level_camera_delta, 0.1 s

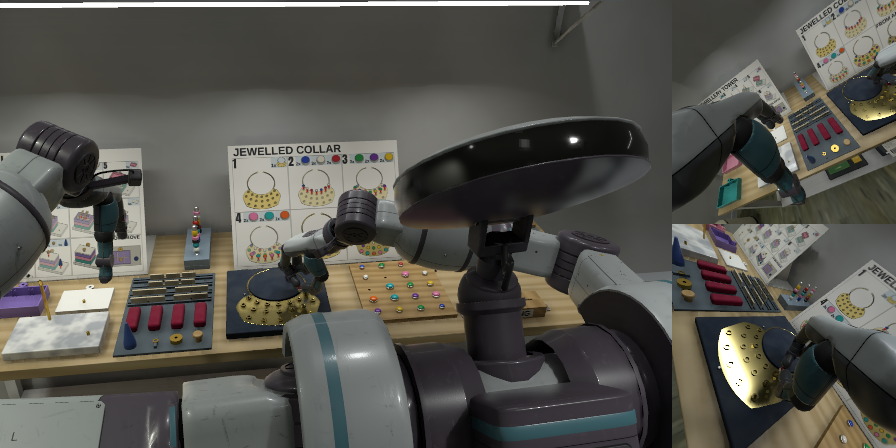R -62 751 1098, -5 100 4, -75 -7 66, 0, tips 24 44 134, 27 70 136, 9 56 79. L -381 544 901, 0 100 0, 18 0 -98, 119, tips 21 14 152, 30 -130 154, 6 -130 154. Base. Camera 795, 1 47 88, 100 -2 0

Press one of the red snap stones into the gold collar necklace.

R498506499500500500501t501504498i501496498m500500500 L500500500 B500500500
